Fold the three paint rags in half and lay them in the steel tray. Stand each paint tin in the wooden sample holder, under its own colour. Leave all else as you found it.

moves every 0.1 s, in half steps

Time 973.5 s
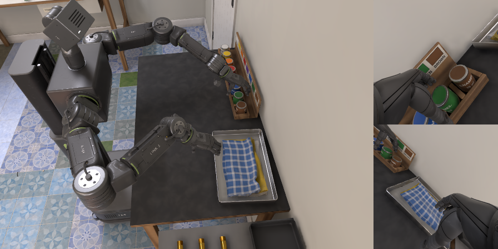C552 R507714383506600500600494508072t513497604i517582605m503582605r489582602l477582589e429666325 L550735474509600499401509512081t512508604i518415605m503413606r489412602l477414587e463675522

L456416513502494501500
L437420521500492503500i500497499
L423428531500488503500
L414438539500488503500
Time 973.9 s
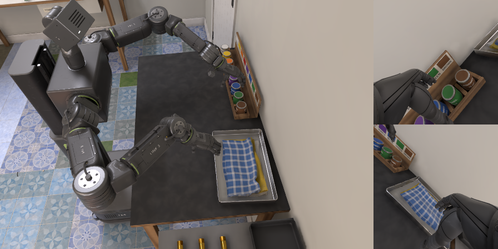C552 R507714383506600500600494508072t513497604i517582605m503582605r489582602l477582589e429666325 L543722476509600499401509509081t512509604i518415606m503412606r489412602l477413586e459666530

L409446542500488503500
L405454547500490503500e452462569
L406460549499490504500e447466568
L405464554499490504500
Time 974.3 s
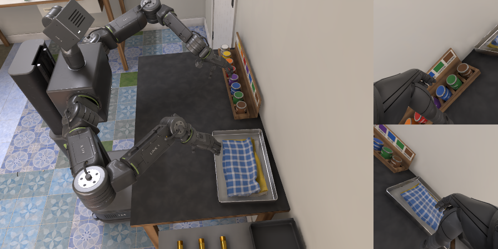C552 R507713383506600500600494508072t513497604i517582605m503582605r489582602l477582589e429666325 L527713484508600500400508502081t512509604i518415605m503412606r489412602l477413586e451659542

L406468555499490504500
L405470557502492504500
L405474559502494504500
L407476561500494503500
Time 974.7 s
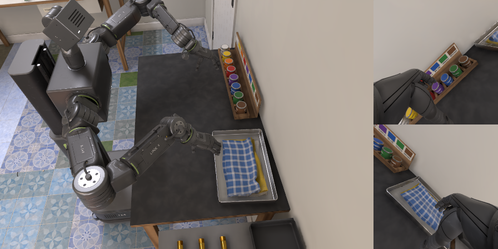C552 R507714383506600500600494508072t513497604i517582605m503582605r489582602l477582589e429666325 L512708492507600501400507497081t512509604i518414605m503412606r489412602l477413586e441657553

L408480562500494503500e423500563
L410484563500494503500e421504559
L415486563
L426492556500496503500
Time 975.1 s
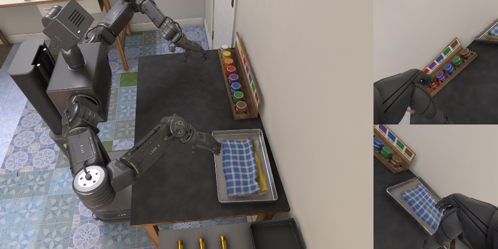C552 R507713383506600500600494508072t513497604i517582605m503582605r489582602l477582589e429666325 L500705501506600501400506494081t512509604i518414605m503412606r489412602l477413586e428657563

L437496549
L451498538
L463498527
L477498515
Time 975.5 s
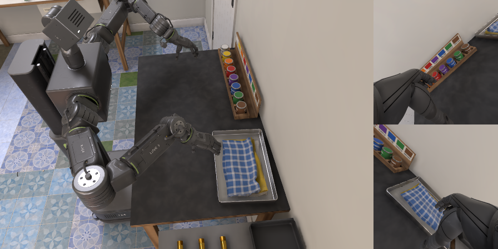C552 R507713383506600500600494508072t513497604i517582605m503582605r489582602l477582589e429666325 L490705508506600501400506493081t512509604i518414605m503412606r489412602l477413586e419661569

hold
hold
hold
hold
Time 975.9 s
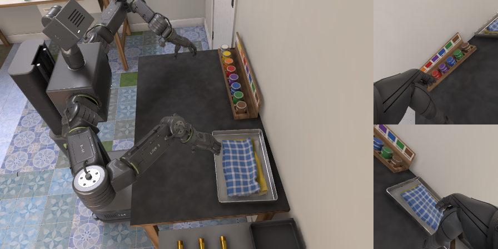C552 R507714383506600500600494508072t513497604i517582605m503582605r489582602l477582589e429666325 L488705510505600501400505493081t512509604i518414605m503412606r489412602l477413586e417661569

hold
hold
L498500499
hold
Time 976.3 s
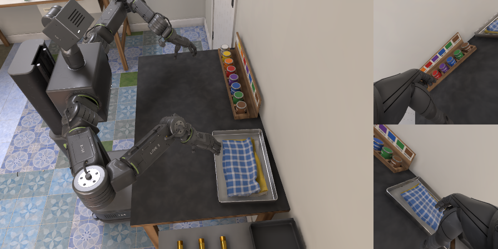C552 R507713383506600500600494508072t513497604i517582605m503582605r489582602l477582589e429666325 L488705510505600501400505493081t512509604i518414605m503412606r489412602l477413586e417661569

hold
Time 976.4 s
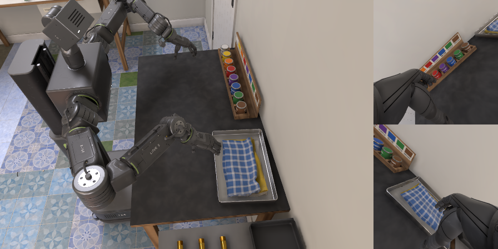C552 R507713383506600500600494508072t513497604i517582605m503582605r489582602l477582589e429666325 L488705510505600501400505493081t512509604i518414605m503412606r489412602l477413586e417661569

hold
hold
hold
hold
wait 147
done
